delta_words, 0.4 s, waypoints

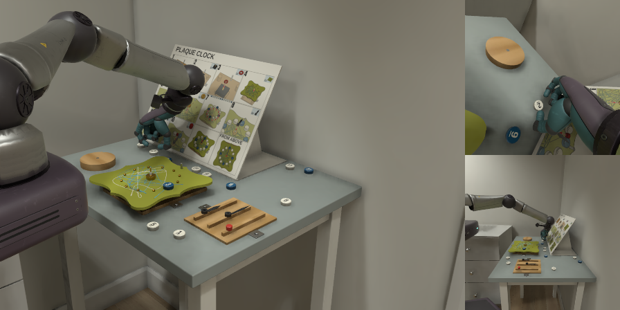R -209 493 1281, 0 100 0, -86 0 51, 20, tips 16 23 106, 17 72 108, 6 44 74, -10 40 66, -22 40 59. Base. Camera 507, 1 37 93, 100 -2 0

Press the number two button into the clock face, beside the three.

R left 1 down 16 tipaway 0 close 7t501505500i500495500m500500500r500500500l500500500 B500500500
